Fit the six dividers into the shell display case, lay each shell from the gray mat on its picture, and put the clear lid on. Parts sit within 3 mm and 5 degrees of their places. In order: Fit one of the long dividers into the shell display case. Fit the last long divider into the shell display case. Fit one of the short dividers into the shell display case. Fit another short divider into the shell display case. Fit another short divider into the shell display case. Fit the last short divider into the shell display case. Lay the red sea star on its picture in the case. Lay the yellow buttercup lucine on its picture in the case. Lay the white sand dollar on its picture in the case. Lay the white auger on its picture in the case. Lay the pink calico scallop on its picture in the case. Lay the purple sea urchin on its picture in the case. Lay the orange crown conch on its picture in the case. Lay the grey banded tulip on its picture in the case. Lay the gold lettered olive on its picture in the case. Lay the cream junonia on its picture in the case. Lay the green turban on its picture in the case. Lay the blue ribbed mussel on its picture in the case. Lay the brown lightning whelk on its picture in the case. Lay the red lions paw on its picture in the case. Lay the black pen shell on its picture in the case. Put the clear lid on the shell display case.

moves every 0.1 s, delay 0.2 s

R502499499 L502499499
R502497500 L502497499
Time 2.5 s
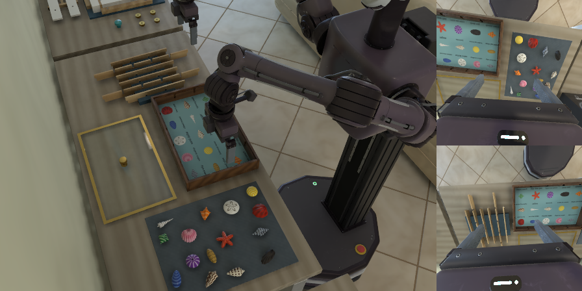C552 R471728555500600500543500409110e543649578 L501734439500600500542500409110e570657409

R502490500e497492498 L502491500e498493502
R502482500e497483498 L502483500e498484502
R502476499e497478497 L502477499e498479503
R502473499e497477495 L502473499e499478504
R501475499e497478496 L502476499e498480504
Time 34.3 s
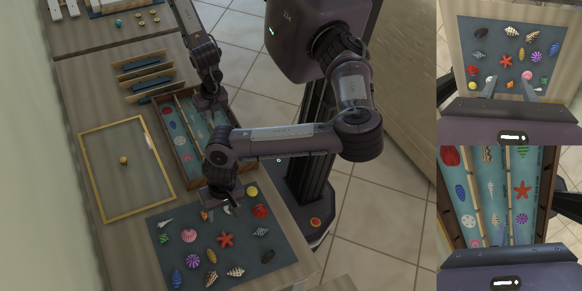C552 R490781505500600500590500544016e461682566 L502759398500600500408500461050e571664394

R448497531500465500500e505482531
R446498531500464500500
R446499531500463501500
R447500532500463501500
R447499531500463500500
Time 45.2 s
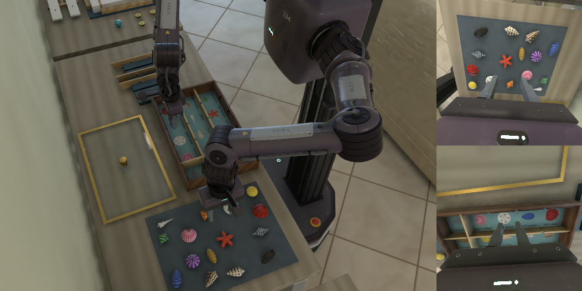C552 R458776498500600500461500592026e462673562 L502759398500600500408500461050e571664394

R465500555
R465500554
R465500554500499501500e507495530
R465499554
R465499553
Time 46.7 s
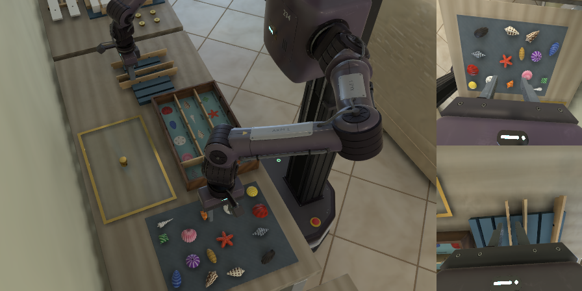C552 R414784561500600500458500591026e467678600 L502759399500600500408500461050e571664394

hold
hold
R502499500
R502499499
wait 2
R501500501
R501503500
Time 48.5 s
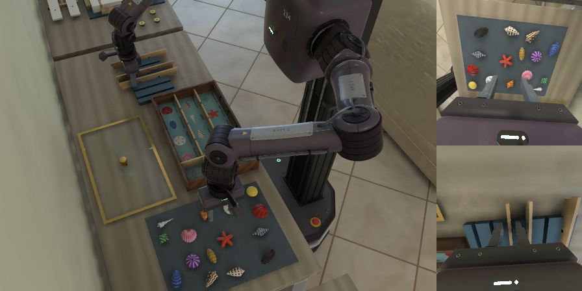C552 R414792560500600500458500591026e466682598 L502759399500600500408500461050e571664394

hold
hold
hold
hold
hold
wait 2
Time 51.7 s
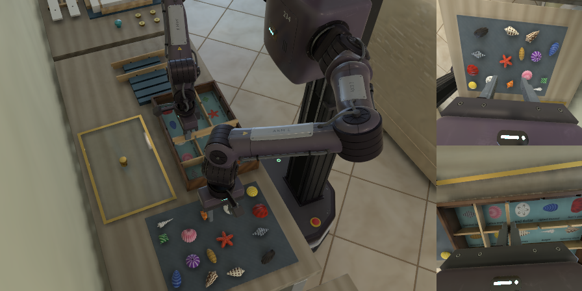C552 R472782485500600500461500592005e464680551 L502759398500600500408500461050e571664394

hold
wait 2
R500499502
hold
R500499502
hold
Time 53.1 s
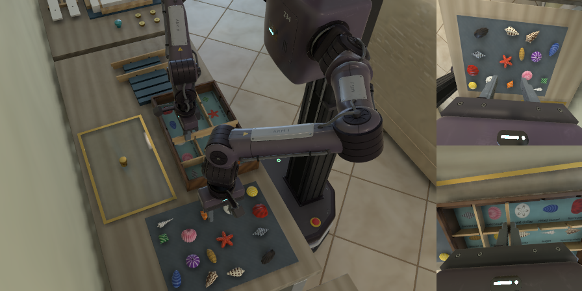C552 R472782485498600499461500592005e464680551 L502759398500600500408500461050e572664394

R501504501
R501503502
R502503502
R502503502
R502503502
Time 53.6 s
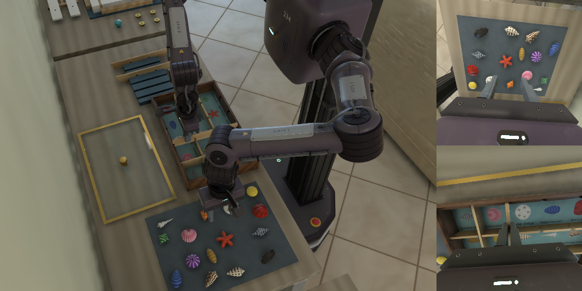C552 R472785485496600499461500592005e464681551 L502759398500600500408500461050e572664394

R501503501500500499500
R500504501
R500505501
R500505501500500499500
R501505501
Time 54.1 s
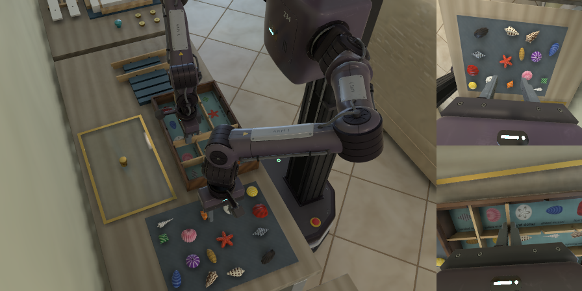C552 R472787485497600499461500592005e464683551 L502759398500600500408500461050e572664394

R501505501501500499500
R500504501501500499500
R500504501500500499500
R501504502
R501504502
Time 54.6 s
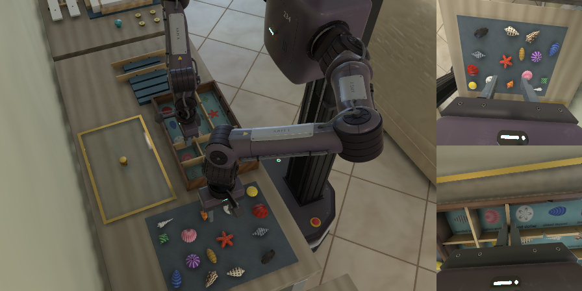C552 R472790485499600500461500592005e464685549 L502759398500600500408500461050e572664394

hold
R501501501
hold
hold
R500499501
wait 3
R501499501500500500511
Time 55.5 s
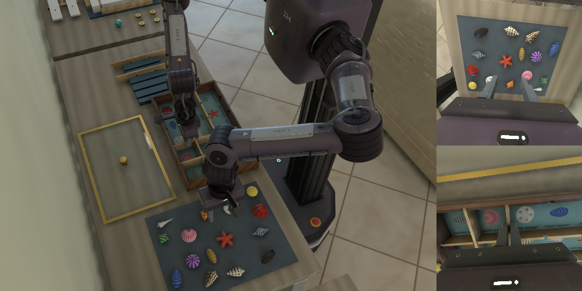C552 R472791485500600500461500592005e464686549 L502760398500600500408500461050e571664394

hold
hold
R501500502
hold
R501494502
R501486501
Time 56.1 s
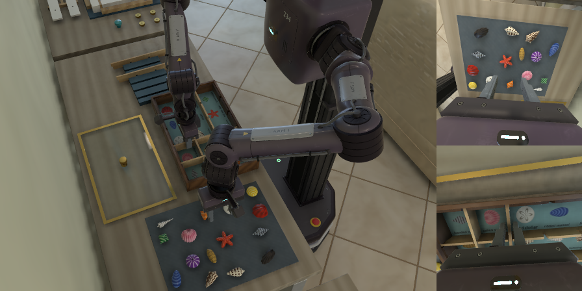C552 R472791485500600500461500592016e465686549 L502759398500600500408500461050e572664394

R499476503
R496469506
R488471519
R478479533500500500510
R469488546
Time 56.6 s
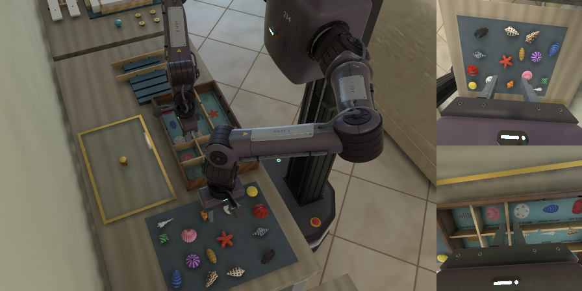C552 R472782486500600500461500592016e463680552 L502759398500600500408500461050e572664394

R464496553500499500500
R462499556e501493546
R462499556e504493543
R462500555500499500500e507493540
R463501555
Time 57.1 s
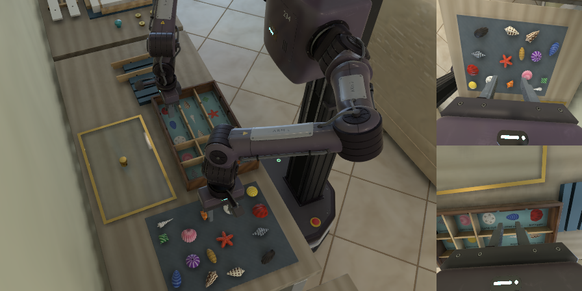C552 R454776510500600500461500592026e461674577 L502759399500600500408500461050e571664394

R462499556
R461498556
R462500556500499500500
R462500555e506497514
R465501552e503501507
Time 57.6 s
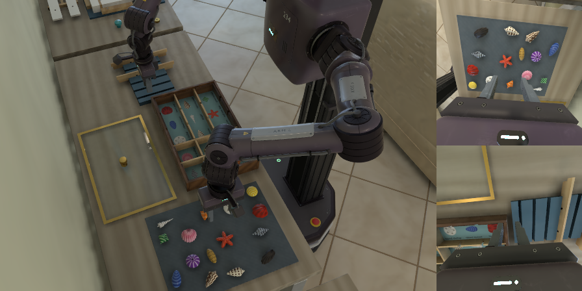C552 R432776540500600500460500592026e466672597 L502759398500600500408500461050e572665394

R468503547501499501500e501509504
R476510538e499513500
R483517526
R491517514
R498511504
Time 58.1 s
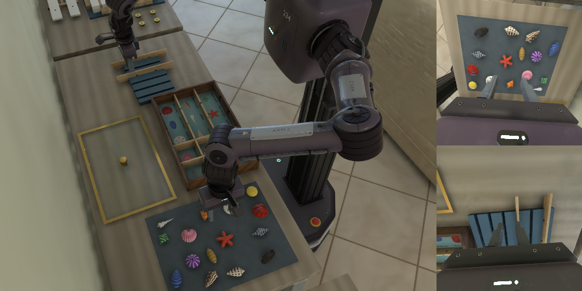C552 R412778567500600500458500591026e468675604 L502759399500600500408500461050e572664394

R501505500500500500500
hold
R502500500
hold
hold
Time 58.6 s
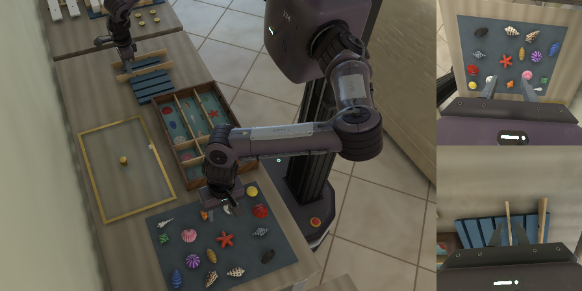C552 R409784570500600500458500591026e467678602 L502759399500600500408500461050e572664394

hold
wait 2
R502499499
hold
hold
R501502500
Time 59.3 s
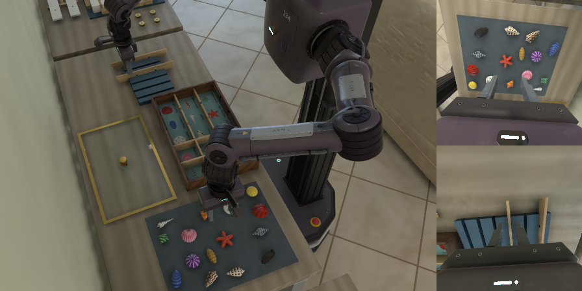C552 R410784570500600500458500591026e467678602 L502759399500600500408500461050e572664394

R502506500
R502509500
R501511500
R501511500
R501509501
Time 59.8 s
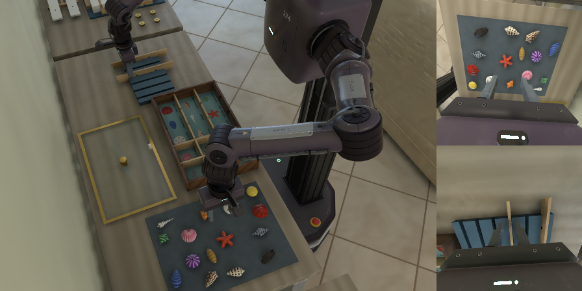C552 R410788570500600500458500591026e467679601 L502759399500600500408500461050e572664394

R501506500
R502503500
hold
R501499501
R501499501500500500474
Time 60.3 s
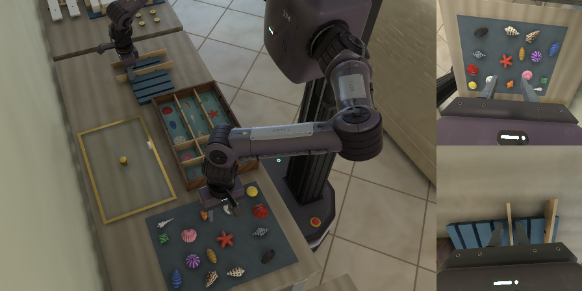C552 R410792570500600500458500591026e466682600 L502759399500600500408500461050e572664394

hold
hold
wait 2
R501499500
hold
hold
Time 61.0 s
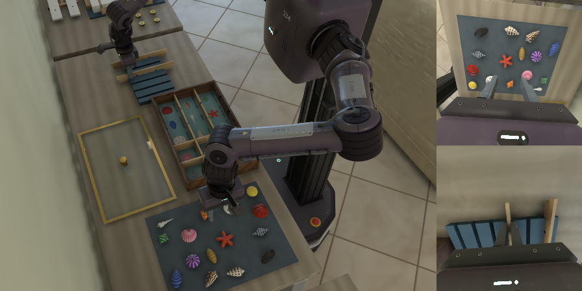C552 R410792570500600500458500591006e466682600 L502759399500600500408500461050e572664394

hold
hold
R501491500
R502482499
R507473493
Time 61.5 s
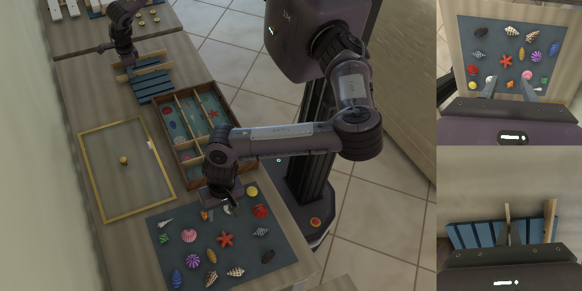C552 R410792570500600500458500591005e466682599 L502759399500600500408500461050e572664394

R514467485
R524468473500501500500
R532474461
R537484455e497492493
R539493452e493496485
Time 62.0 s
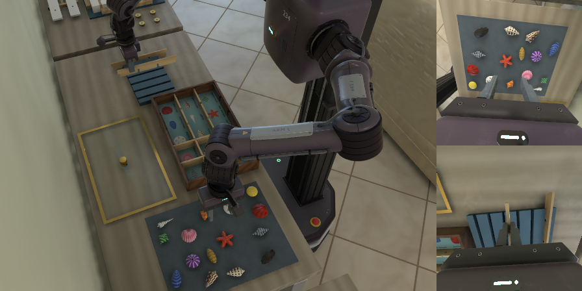C552 R416778563500600500459500591005e469675605 L502759399500600500408500461050e572664394

R540497451500501500500e491500480
R540499452e490502477
R540500453500501499500e489503473
R540500452e488503466
R539499452e489502464
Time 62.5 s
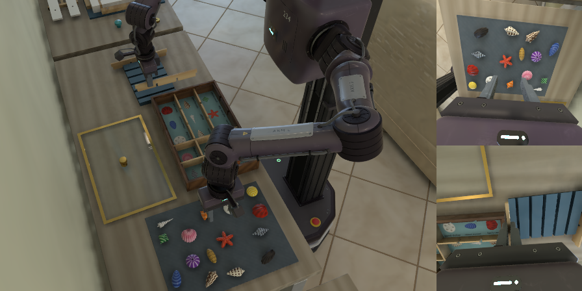C552 R437773537499600500460500592005e466673598 L502759398500600500408500461050e572664394

R538500454499501500500
R535504458
R530507464500501500500
R521512476
R513516486
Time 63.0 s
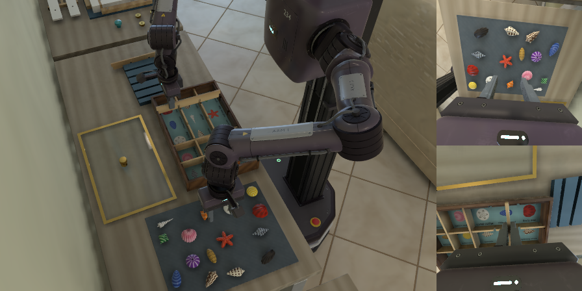C552 R459774511500600500461500592005e461675579 L502760398500600500408500461050e571663394

R507514494
R502509499
hold
hold
hold
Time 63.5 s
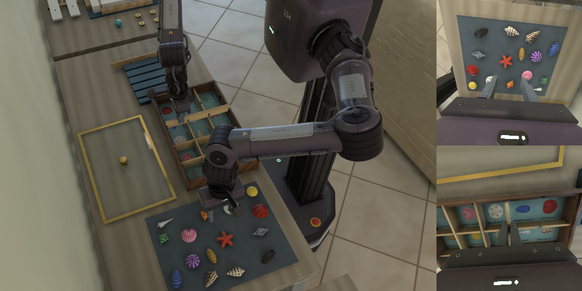C552 R466781503500600500462500592005e461681569 L502759398500600500408500461050e571663394

hold
R500500502
R499500503
hold
hold
hold
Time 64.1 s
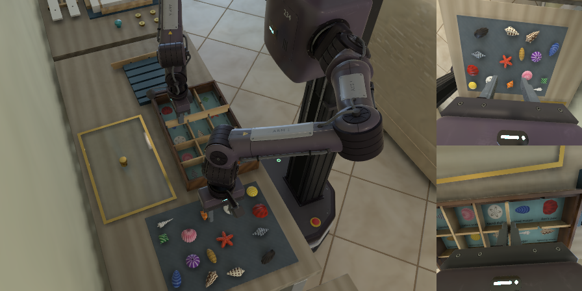C552 R465782503500600500462500592005e461681570 L502759398500600500408500461050e571663394

R501500501499500501500
R500501501499500502500
R500503501499500502500
R500504501499500502500
R501504502
R501503502
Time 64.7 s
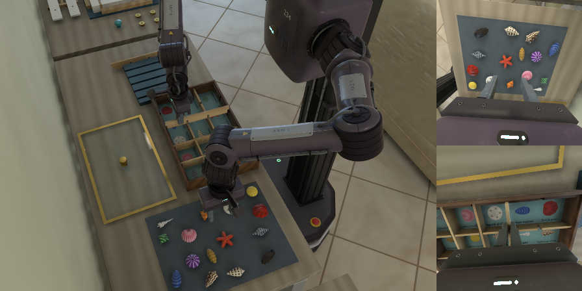C552 R465782503498600499462500592005e461681570 L502759398500600500408500461050e571663394

R501503501
R502503501
R502503502
R502503502
R501504501
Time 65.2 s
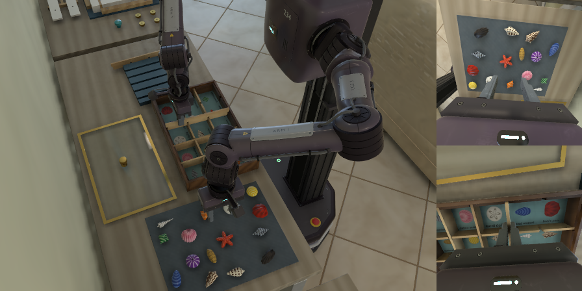C552 R465785503497600499462500592005e461682570 L502759398500600500408500461050e571663394

R500504501
R500504501500500499500
R500505501501500498500
R500505501
R501505501500500499500
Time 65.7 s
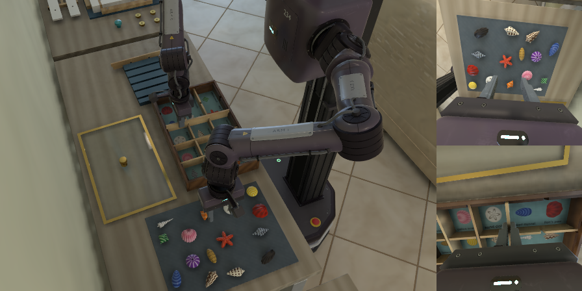C552 R465787503497600499462500592005e461684570 L502759398500600500408500461050e571663394

R501505501500500499500
R501505502
R501504502
R500503501
R500502501
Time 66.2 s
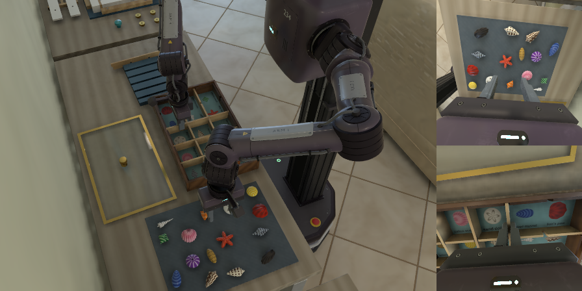C552 R465790503500600500462500592005e461686568 L502759398500600500408500461050e571663394

hold
R501501501
hold
hold
R501499501500500500500
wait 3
R500500501500500500511
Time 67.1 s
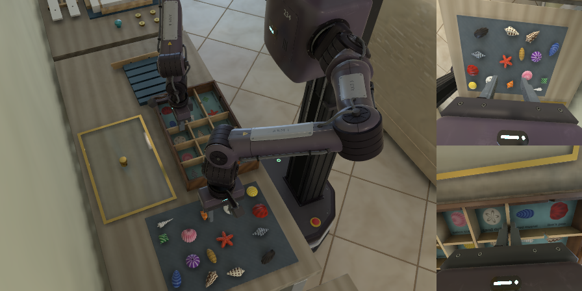C552 R465791503500600500462500592005e461686568 L502759398500600500408500461050e571663394

hold
hold
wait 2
R501499502
R501498502
R501493501
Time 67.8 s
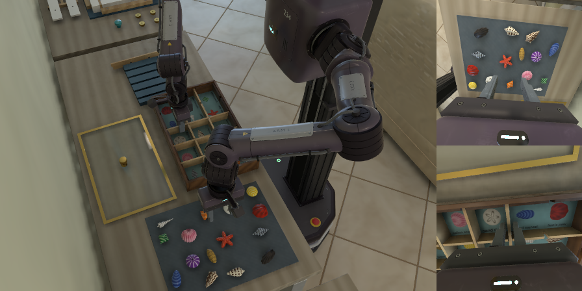C552 R465791503500600500462500592016e461686568 L502759398500600500408500461050e571663394

R501486501
R499477502
R497470505
R490472516
R481479529499499500510
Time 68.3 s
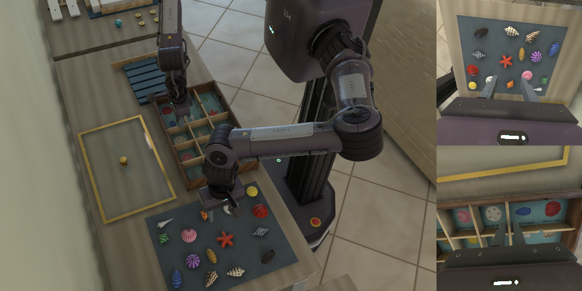C552 R465784503500600500462500592016e461683569 L502759398500600500408500461050e571663394

R473488541
R468495549
R465498551e509493535
R464500551e509493531
R464499551501499501500
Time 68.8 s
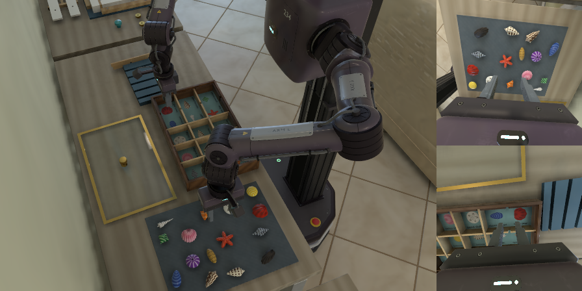C552 R451776523500600499461501592026e463677587 L502759399500600500408500461050e571663394

R465500552
R466501552500499500500
R464499551
R464499551
R465499551
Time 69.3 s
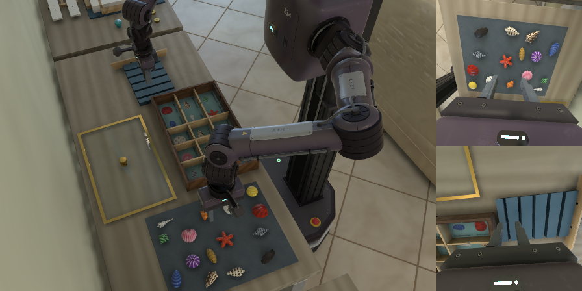C552 R430776551500600500460500591026e468675604 L502759398500600500408500461050e571663394

R465499550
R466500549500499501500e498499495
R469502545
R473505539501499500500
R481512528
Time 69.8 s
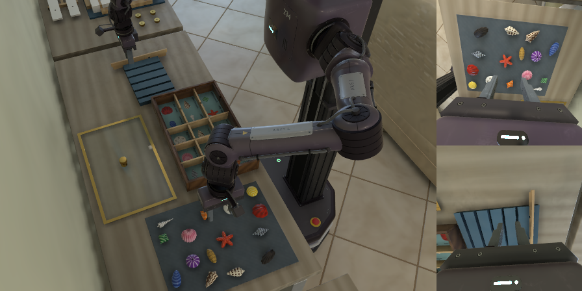C552 R409777578500600499459501591026e471674608 L502760399500600500408500461050e571663394

R489517517e492519485
R495515508
R500510503
R502504500500500501500
hold
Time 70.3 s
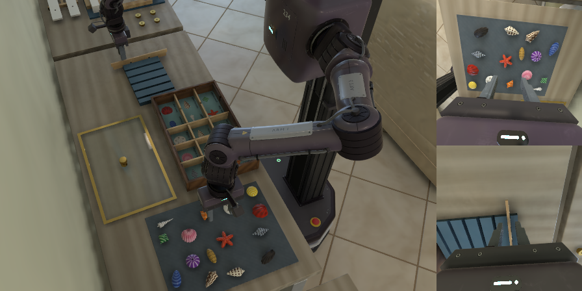C552 R401784589501600500458500591026e468681602 L502759399500600500408500461050e571664394

hold
hold
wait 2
R502499499
hold
R502498499
